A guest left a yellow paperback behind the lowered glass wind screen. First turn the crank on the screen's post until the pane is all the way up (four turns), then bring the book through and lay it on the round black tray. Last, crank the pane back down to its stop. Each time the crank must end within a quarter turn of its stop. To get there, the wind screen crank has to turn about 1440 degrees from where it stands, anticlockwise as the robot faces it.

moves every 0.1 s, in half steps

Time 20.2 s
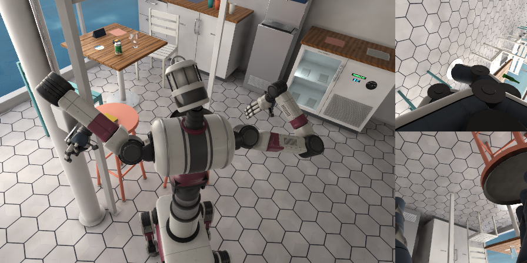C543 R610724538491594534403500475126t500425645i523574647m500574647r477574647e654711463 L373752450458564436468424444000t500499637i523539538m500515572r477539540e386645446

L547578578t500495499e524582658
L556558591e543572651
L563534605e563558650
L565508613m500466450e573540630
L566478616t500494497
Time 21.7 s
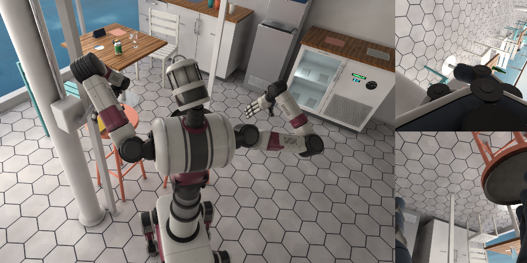C543 R610725539491594533403500475126t500425645i523574647m500574647r477574647e654711463 L395719488458558430472419449000t500501638i523540539m500516573r477539540e408636469

L453420422m500465450e506432403
L455444418m500466449e489454406
L458466425m500465450
L463480434m500466449
L472488451m500466450
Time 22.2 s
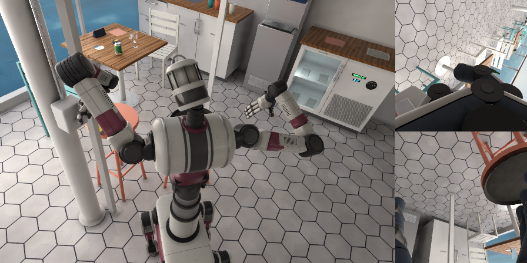C543 R610725539491594533403500475126t500425645i523574647m500574647r477574647e654711463 L386709472458558430472418449000t500501638i523540539m500516573r477539540e405627450

L485496475m500466449
Lm500465450
L493498488m500466450
Lm500465450
Lm500466450
Lt500504496i500474484m500488455r500476483
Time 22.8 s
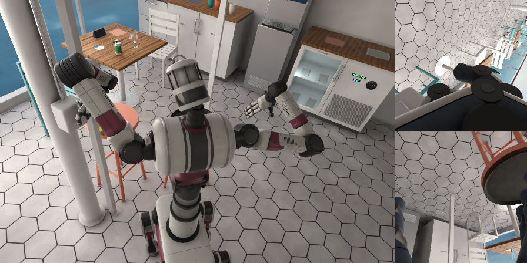C543 R610725539491594533403500475126t500425645i523574647m500574647r477574647e654711463 L386708471457558430472418450000t500501638i523540539m500516573r477539540e405626448

Lt500515503i500491498m500500468r500493497
Lt500539511i500504540m500519505r500505539
Lt500561509i500482585m500499554r500483584
Lt500559503i500426606m500445581r500428605
L501504494t500544495i500383576m500405571r500386576
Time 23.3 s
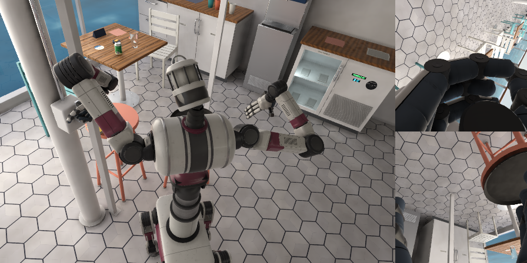C543 R610725539491594534403500475126t500425645i523574647m500574647r477574647e654711463 L385708470453557432472418451037t500563649i523516635m500508638r477516635e405626447

Lt500525493m500404533
Lt500515494r500443502
Li500474494m500479494r500471494
L503502499t500503499m500489496r500485496
L512492512t500498501i500495498m500494498
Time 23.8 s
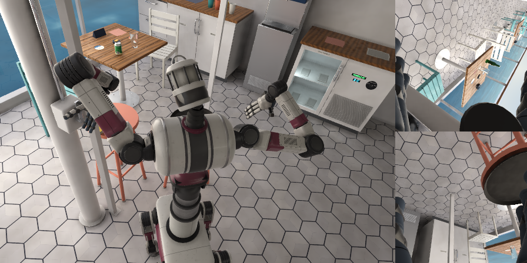C543 R610725538491594534403500475126t500425645i523574647m500574647r477574647e654711463 L385707470452557433471418451126t500583642i523427648m500425648r477428648e406625447

L523478531t500496502r500496498
L537468553505494503500t500495502
L546464566512486503500m500501500e551486542
L547468573517478506500t500497501e560486546
L546474575521474508500m500501499
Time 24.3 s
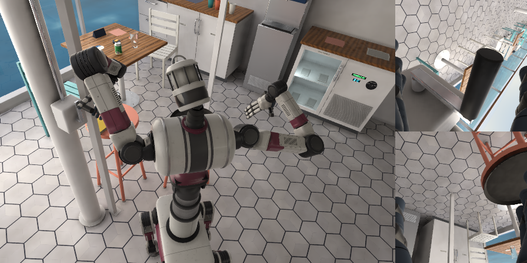C543 R610725538491594534403500475126t500425645i523574647m500574647r477574647e654711463 L396699486457561433481422441126t500577644i523426647m500425648r477426647e416622455

L547484578521472508500m500499499
L543494581521470508500m500500499
L541502582523470509500t500499500
L541510582523470509500
L539518581523470509500
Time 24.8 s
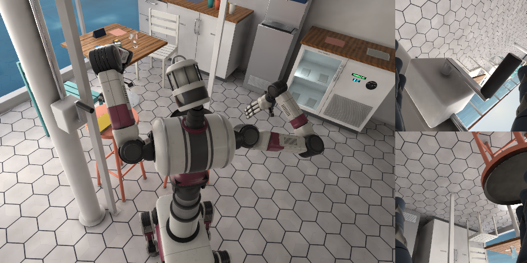C543 R610725538491594534403500475126t500425645i523574647m500574647r477574647e654711463 L408699507470571436505435425126t500575645i523426646m500426647r477426647e426625469

L534524581523470507500
L528532580523470507500
L525536578523470509500e509542551
L522542579523470509500
L518546578523470509500
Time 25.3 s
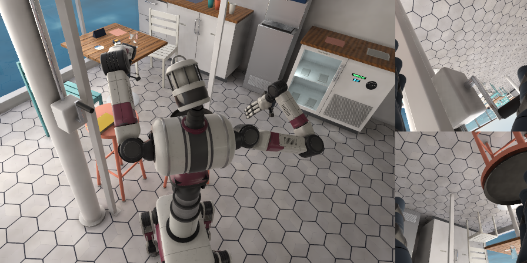C543 R610725538491594534403500475126t500425645i523574647m500574647r477574647e654711463 L415708528481581445530452418126t500575645i523426646m500426647r477426647e431636483

L515550576523470509500
L512554572523470509500
L507558572523468509500
L504560571523468509500
L498562568523470509500
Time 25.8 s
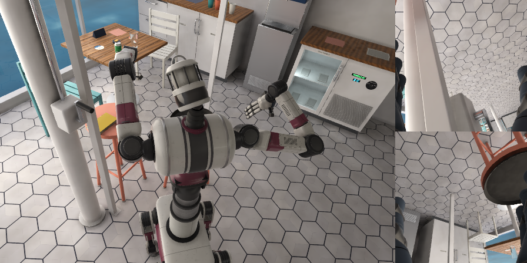C543 R610725538491594534403500475126t500425645i523574647m500574647r477574647e654711463 L419723548488590457556470423126t500575645i523426646m500426647r477426647e434650495

L495564566523470509500
L487568565523470509500
L482568560524470509500
L476564551524470509500
L474556541524470509500
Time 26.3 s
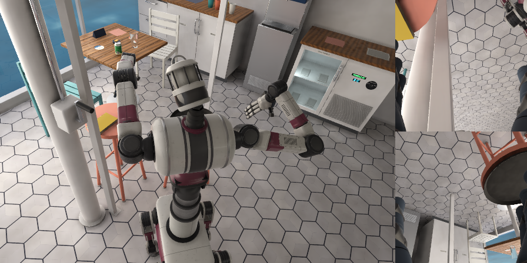C543 R610725538491594534403500475126t500425645i523574647m500574647r477574647e654711463 L415740563491596473577490437126t500575645i523426646m500426647r477426647e434666502

L473546529523470509500
L475534519521472508500
L484518510513482504500
hold
hold
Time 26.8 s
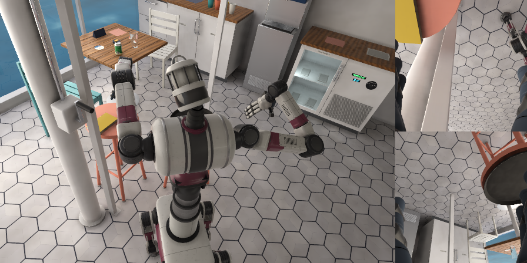C543 R610725538491594534403500475126t500425645i523574647m500574647r477574647e654711463 L412745567491598483587500450126t500575645i523426646m500426647r477426647e432667502

hold
R500504500 L500504500
R500512500e501502498 L500514500e499508502
R499526502498500499500e502512496 L500528500e502518505
R499536502e501524498 L500540500e505524507
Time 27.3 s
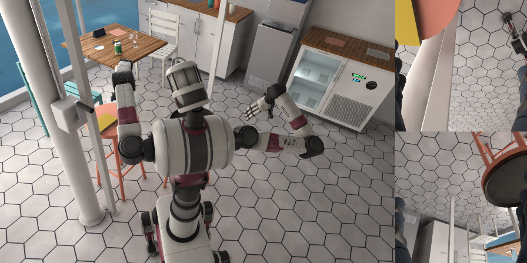C543 R610729539492594533403500475126t500425645i523574647m500574647r477574647e654712462 L411750567490598483586500450126t500575645i523426646m500426647r477426647e432669502

R499546502e500536496 L499548502e505528509
R500556500e498546495 L500560500498500499500e503536512
R499554502e496548498 L499556502e502532514
R499550502498500499500e496548500 L499554502e502526514
R500544500e496542503 L500544500e501520512
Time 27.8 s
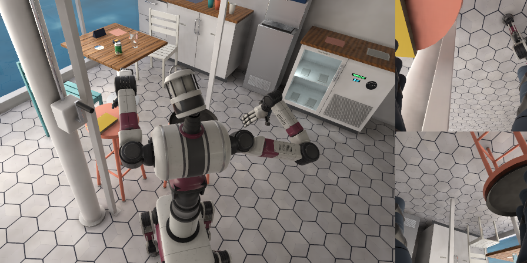C543 R610743539492594532403500475126t500425645i523574647m500574647r477574647e654723461 L411765568491598482586499450126t500575645i523426646m500426647r477426647e433677506

R499538502e496536500 L502540501e500518513
R499534502e496534500 L500534500497500501500e501516512
R499542502e494542499 L500544500e501520516
R502548501497500501500e492548498 L500550500e501520516
R500542500e492546498 L500544500e501516516
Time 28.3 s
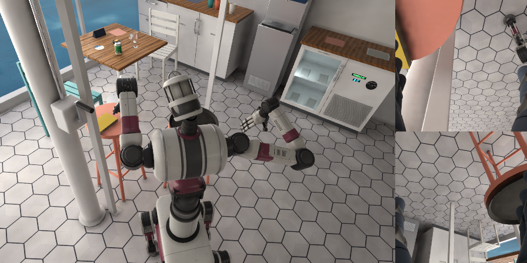C543 R610754539492595531403500475126t500425645i523574647m500574647r477574647e652734461 L411776568490598481586499450126t500575645i523426646m500426647r477426647e433682509

R500540500e492544498 L500538500e501514516
R500544500e491546496 L500544500e502518519
R499546502e488548492 L499546502e502518519
R500546500e486546491 L500544500e505518518
R501542498e485546489 L501540498e506516516
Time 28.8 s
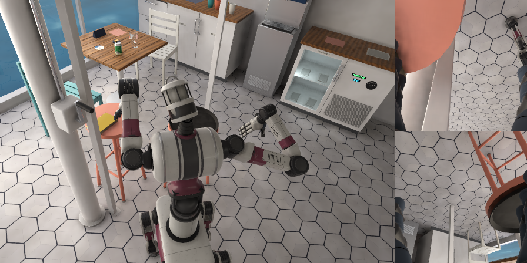C543 R610765539492595531403500475126t500425645i523574647m500574647r477574647e650746460 L411788567490598481586499450126t500575645i523426646m500426647r477426647e434686514

R501542498502500501500e485544486 L500538500e507516514
R501536498e485534484 L500530500500500500500e507512512
R502526496502500501500e485526484 L501518498503500499500e510506507
R502518496502500501500e486522487 L501510498e512502503
R500508500503500499500e491510491 L500500500502500501500
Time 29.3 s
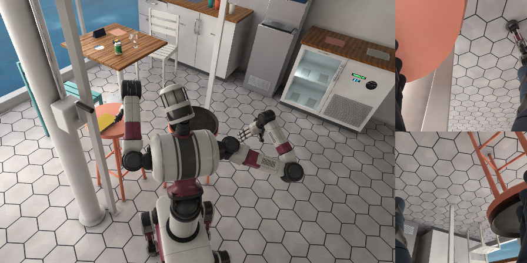C543 R610773539491594533403500475126t500425645i523574647m500574647r477574647e646755456 L411794568491598483586499450126t500575645i523426646m500426647r477426647e436689516

Re497498492
hold
R500502500
hold
L497502501
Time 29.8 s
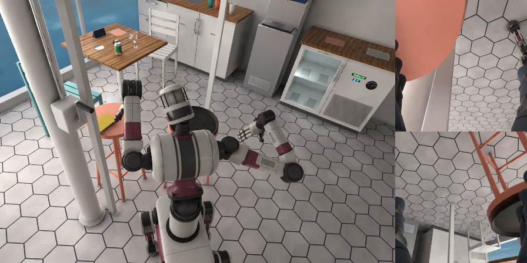C543 R610772539492594533403500475126t500425645i523574647m500574647r477574647e645754455 L411793567490598483586500450126t500575645i523426646m500426647r477426647e437688516

L481498511
L462500524
L440500533
L426498540
L419496543
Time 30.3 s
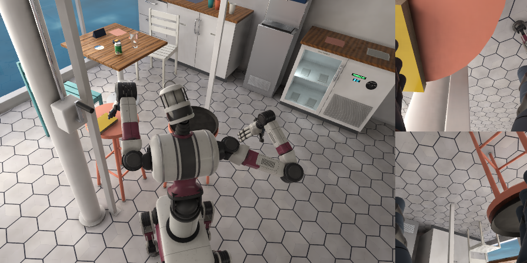C543 R610772538492594533403500475126t500425645i523574647m500574647r477574647e645754455 L398792575490598483586500450126t500575645i523426646m500426647r477426647e429695519

L416498542
L415500539
L413500534
L418504527
L427510523
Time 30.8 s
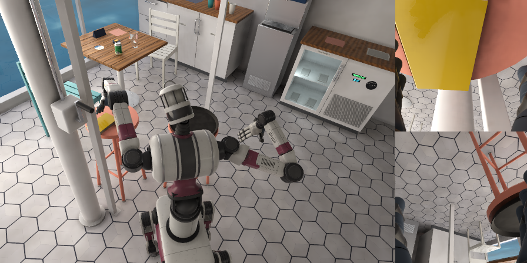C543 R610772538492594533403500475126t500425645i523574647m500574647r477574647e645754455 L376792584491598483586499450126t500575645i523426646m500426647r477426647e416712524

L449520513
L472530507
L490536502
L497538501500502500500
L500536500
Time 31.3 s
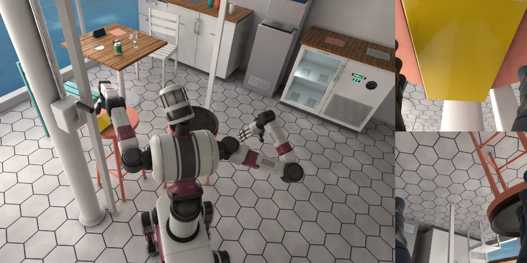C543 R610772539492594533403500475126t500425645i523574647m500574647r477574647e645754455 L371800585491598483586499449126t500575645i523426646m500426647r477426647e411724526

L500532500
L502524501
L502518501
L500510500
hold
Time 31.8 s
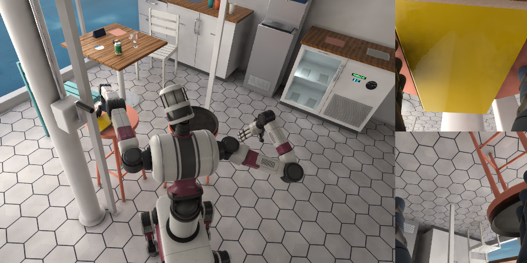C543 R610772539492594533403500475126t500425645i523574647m500574647r477574647e645754455 L371805585490598483586500449126t500575645i523426646m500426647r477426647e411727526

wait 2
Lt500494500i500505500m500505500r500505500
hold
Li500505500r500505500
Lt500496500i500505500m500504500r500504500
Lt500497500i500505500m500504500r500505500
Lt500497500i500505500m500504500
Lt500497500i500504500m500504500r500504500
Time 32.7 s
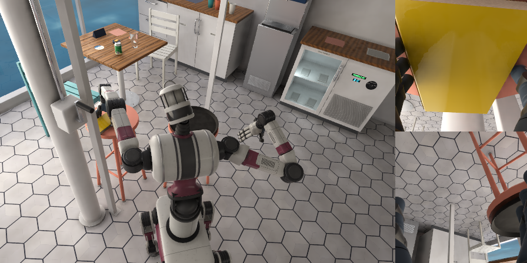C543 R610772539492594533403500475126t500425645i523574647m500574647r477574647e645754455 L371804585490598483586500449115t500567645i523436647m500435647r477435647e411727526

Lt500497500i500505500m500504500r500504500
Lt500497500i500505500r500504500
Lt500499500i500499500m500503500r500499500
Lt500502500i500499500m500504500
Lt500500501i500501500m500499499r500501500
Lt500490502i500506501m500503501r500506501
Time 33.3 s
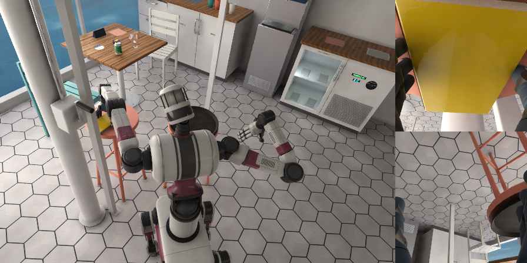C543 R610772538492594533403500475126t500425645i523574647m500574647r477574647e645754455 L371804585490598483586500449111t500567645i523438647m500439647r477437647e411727526

Lt500479503i500511502m500508502r500511502
Lt500471502i500515502m500513502r500514502
Lm500513502r500514502
L500498500i500515501m500514501r500515501
L500490500
L502480501
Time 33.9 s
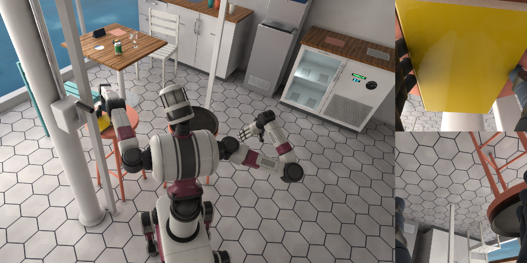C543 R610772539492594533403500475126t500425645i523574647m500574647r477574647e645754455 L371804585490598483586499449106t500564646i523440647m500440647r477440647e411727526

L504468502
L512460503499502502500
L525454508499508502500
L539456512500516500500
L547462514500524500500
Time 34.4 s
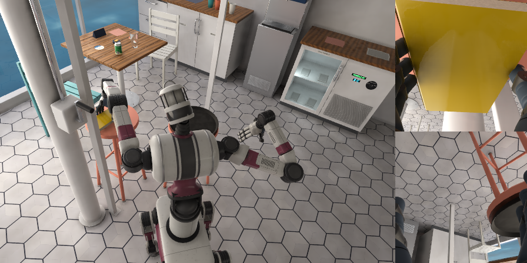C543 R610772539492594533403500475126t500425645i523574647m500574647r477574647e645754455 L375794587489598484583500444106t500564646i523440647m500440647r477440647e415719526

L550472515498528499500
L550480515498528499500
L545486513500530500500
L535490510500530500500
L523492507500524500500
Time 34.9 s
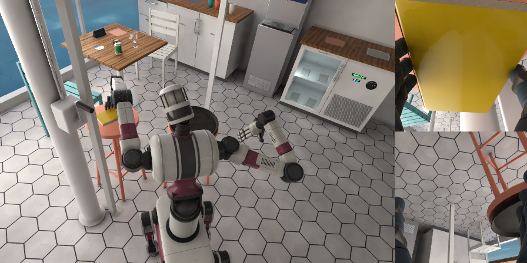C543 R610772538492594533403500475126t500425645i523574647m500574647r477574647e645754455 L387789590485598487565500424106t500564646i523440647m500440647r477440647e422711526

L510498503
hold
hold
L500498500500500500500
Le490502497
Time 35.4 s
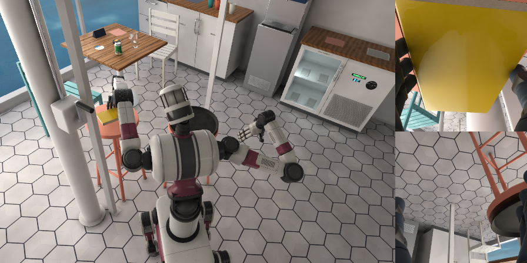C543 R610772539492594533403500475126t500425645i523574647m500574647r477574647e645754455 L388789591484598488561500421106t500564646i523440647m500440647r477440647e423710526

Le475502492
Le463504489
Le460508490
Le461510488
Le463512489
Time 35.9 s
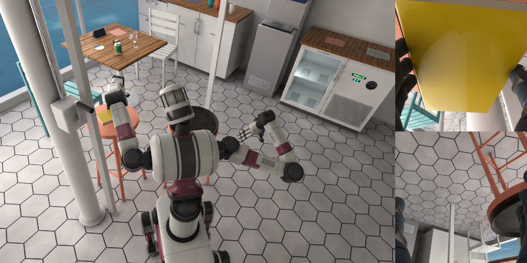C543 R610772539492594533403500475126t500425645i523574647m500574647r477574647e645754455 L388789591484598488561500421106t500564646i523440647m500440647r477440647e414711523

Le462516491
Le465518490
Le467522491
Le469524492
Le470528492
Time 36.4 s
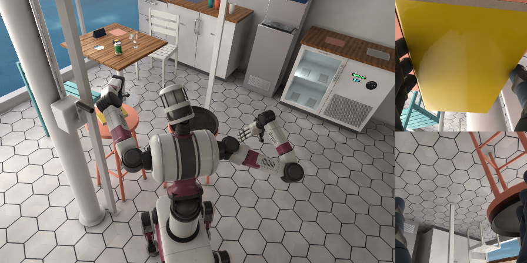C543 R610772538492594533403500475126t500425645i523574647m500574647r477574647e645754455 L388789591484598488561500421106t500564646i523440647m500440647r477440647e405716520

Le471532495
Le474532494
L507498499500506500500e478528496
L527494504500520500500e491508496
L548492505500532500500e502490501
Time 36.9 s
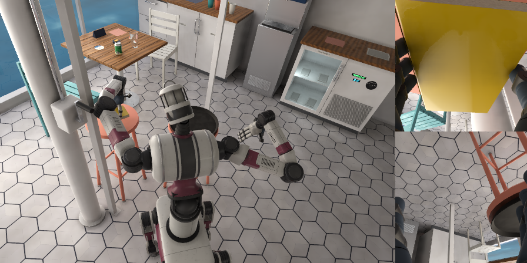C543 R610772539492594533403500475126t500425645i523574647m500574647r477574647e645754455 L392789591484598489554500416106t500564646i523440647m500440647r477440647e399723518

L572486508500538500500e509480500
L583486507500540500500
L588486507498540499500
L589486505498538499500
L589488500500538500500
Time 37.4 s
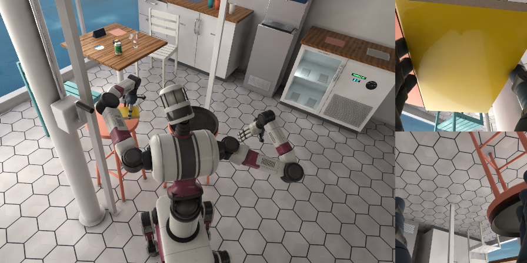C543 R610772539492594533403500475126t500425645i523574647m500574647r477574647e645754455 L414786593481598495520499402106t500564646i523440647m500440647r477440647e403717519

L588488498500540500500e517486506
L588488498500540500500
L588490498500538500500
L588490498500538500500
L588490496498538499500e530494512
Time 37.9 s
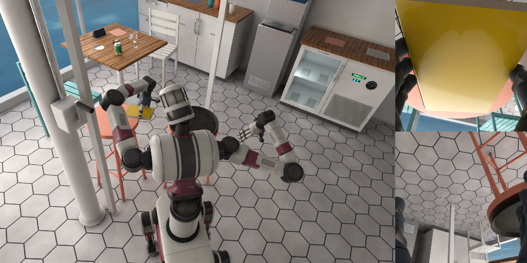C543 R610772539492594533403500475126t500425645i523574647m500574647r477574647e645754455 L434783592480598502488500401106t500564646i523440647m500440647r477440647e410713521

L588492496498538499500
L586492497500540500500
L588490496501540498500
L588492493500538500500e536498513
L587496495500538500500
